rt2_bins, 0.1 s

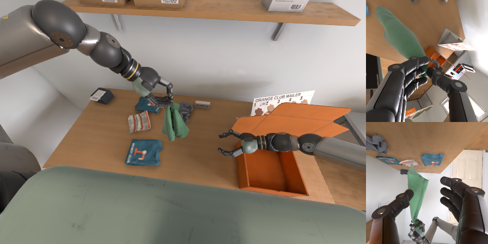R 379 -152 1073, 5 88 -46, -99 -1 -13, 52, tips 0 -36 145, 23 34 147, 0 34 147, -23 34 147. L 442 106 1282, 14 -57 -81, 56 -62 54, 0, tips 0 7 143, 23 -5 145, 0 -11 146, -23 -5 144. Base. Head 7 57. Camera 123 8 1630, 53 7 -84, 13 -99 0

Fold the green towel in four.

0 128 128 128 128 128 128 148 128 128 128 128 128 128 128 128 128 128 128 128 128 128 128 128 128 128 255 128 128 128 128 128 128 128 128 128 128 128 128 128 128 128 128 128
